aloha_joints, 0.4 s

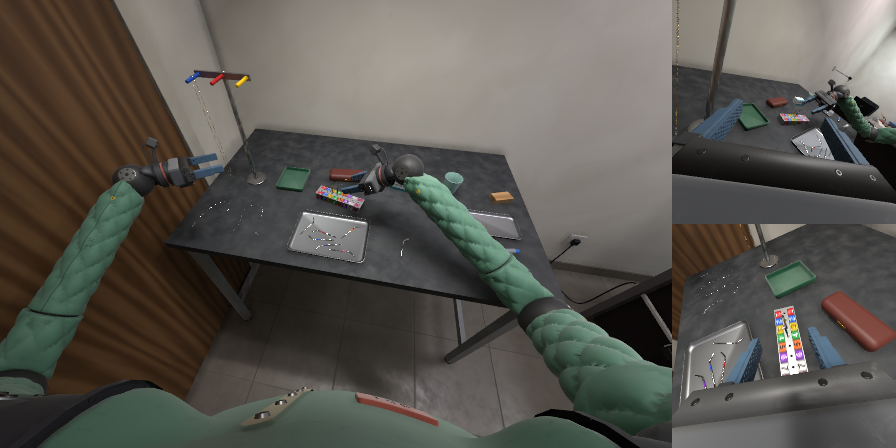R joints 34 29 -39 106 -114 59 -23, 785 -5 106, 32 77 -56, 92 -39 -1, 65. L joints 5 47 4 108 -63 50 -46, 732 402 213, 55 -83 -7, -80 -55 25, 110. Torso joints 702. Camera 138 7 657, 64 4 -76, 6 -100 0
[0.080, 0.817, 0.070, 1.889, -1.102, 0.880, -0.809, 1.00, 0.585, 0.510, -0.679, 1.856, -1.982, 1.030, -0.405, 0.59, 0.702]

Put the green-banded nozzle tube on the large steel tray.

[0.079, 0.818, 0.070, 1.890, -1.102, 0.879, -0.808, 1.00, 0.599, 0.463, -0.707, 1.804, -2.009, 1.014, -0.413, 0.16, 0.702]
